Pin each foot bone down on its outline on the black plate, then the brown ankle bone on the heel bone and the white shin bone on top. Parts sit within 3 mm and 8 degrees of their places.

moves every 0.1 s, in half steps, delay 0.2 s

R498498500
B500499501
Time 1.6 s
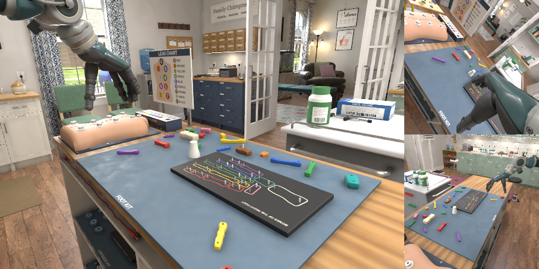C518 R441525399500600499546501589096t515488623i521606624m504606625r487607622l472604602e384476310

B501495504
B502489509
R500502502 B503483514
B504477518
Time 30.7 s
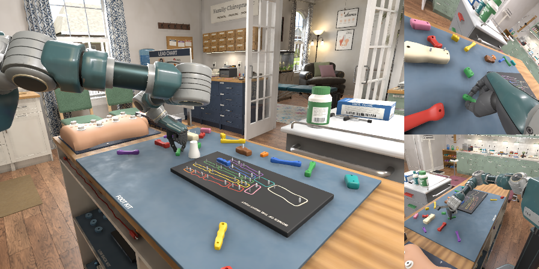C518 R472586474500600499600500501002t515535624i516560625m507545563r490543556l478542551e490518407

R498482498t500498500i500502500
R498474498t500493500i499506500m500500502r500499502l500499501
R498468498t500492500i499506500m500499505r501497503l500498504
R498472498m500499504r500498506l500499503
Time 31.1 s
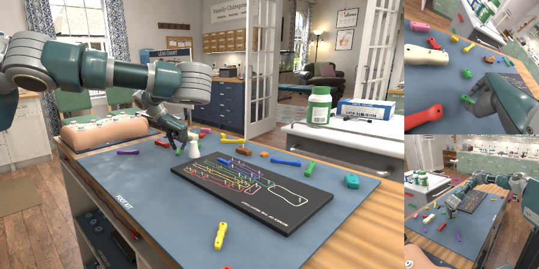C518 R472583474500600499600500501006t515533625i516563626m507545563r490543556l478542551e490517406

R498480498i500502500m500499507r500499504l501499505
R498488498l501499504
Rm499500505r500500502l501499504
Rr500500502l500500502
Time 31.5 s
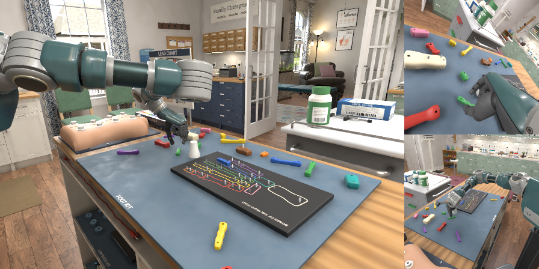C518 R472578474500600499600500501015t515525625i515569626m507543570r490540562l478540556e491515406

Rm500500502r500500502l500500502
Rr500500502
Rr500500502
Rr500500502
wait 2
R498492498504500500500t500499500
R498484496508502500500
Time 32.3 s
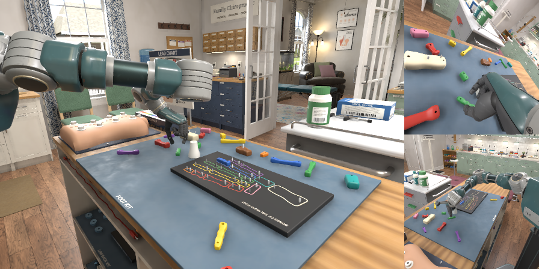C518 R472578474500600499600500501016t515525625i515569626m507543574r490540566l478539560e491515406

R498476490518502499500
R497478486528502499500
R499494484532504499500
R499514486526504501500
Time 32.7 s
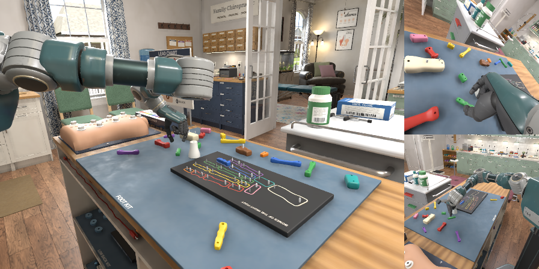C518 R472576474500600504600500500017t514524625i515569626m507543574r490540566l478539560e492513403

R498520490516502501500
R498516496
R496508498502500500500
hold
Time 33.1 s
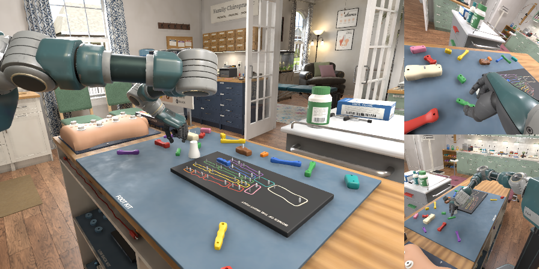C518 R472576472501597525600500498017t514524625i515569626m507543574r490540566l478539560e493510396

hold
hold
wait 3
R500512498t500506500i500494500
R500526500
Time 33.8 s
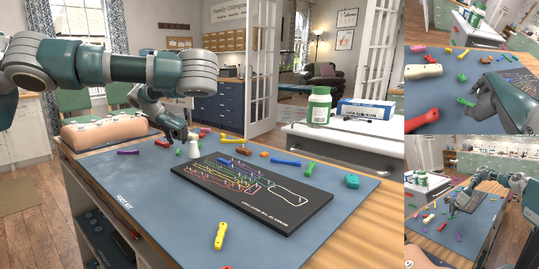C518 R472578472500597525600500498017t514524625i515569626m507543574r490540566l478539560e493510396

R500534500500502500500i500494500
R500536498t501505500i501493500
R498526498t501504500i501494500
R498516498t500505500i501493500
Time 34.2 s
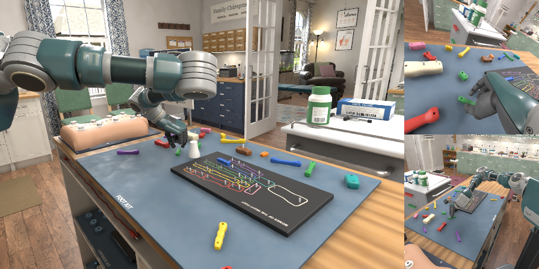C518 R472583472501597525600500497009t515530625i515563626m507543574r490540566l478539560e493512397

Rt500503500i500495500
Rt501505499i501494498r500500499l501500499
Rt501509497i502489496m500500497r500500497l501500497
Rt501514495i502486494
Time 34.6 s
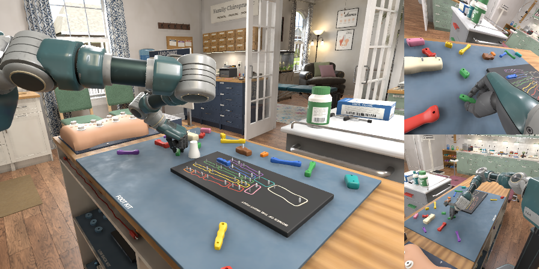C518 R472586472501597526600500497003t515533625i516558627m507543574r490540566l478539560e493513398

Rt501513496i502487495m500500497r500500497l501500497
Rt501514496i502486495m500500497r500500497l501500497
Rm500500497
Rm500500497r500500497l500500498
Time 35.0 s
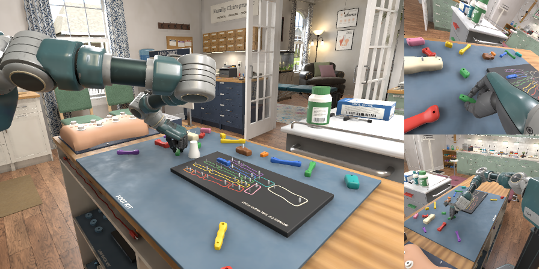C518 R472586472500597525600500497002t515533624i516557626m507543571r490540563l479539557e493513398

R500502498500500498500m500500497r500501497l500500498
hold
Ri502487495m500500497r500501498l500501498
R498504498
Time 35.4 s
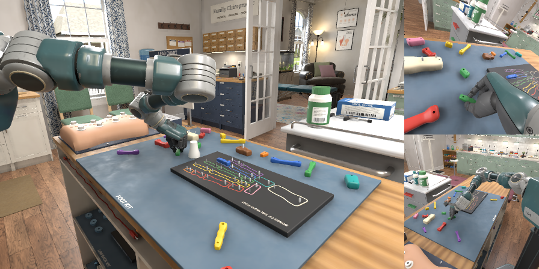C518 R472586472500597525600500497002t515533624i516556626m507543568r490540560l479539554e493513398

Rm500500497r500501498
hold
Rm500501498l500501499
Rr499501499
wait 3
R498488498
R500468496
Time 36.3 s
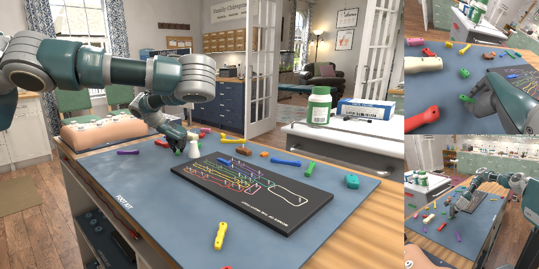C518 R472586472501597526600500497002t515533625i516556626m507545563r490542556l478541551e493513398

R502444496500498500500t501513496i502489496r500501499l500501500
R508430494500494500500t501509498i501493498r500501500
R531430487500486500500t501508498i501494498m500500501r500500501l500500501
R553440478500476500500m500500502l501499501
